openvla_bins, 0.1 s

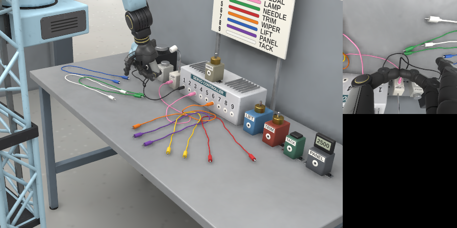R -98 -154 1987, 9 75 66, -72 -41 56, 0, tips 0 -12 158, 30 99 174, 0 7 161, -30 100 174. Camera 866, 4 -89 -45

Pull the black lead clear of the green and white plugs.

137 136 132 128 126 127 0 128 128 128 128 128 128 128 128 128 128 128 128
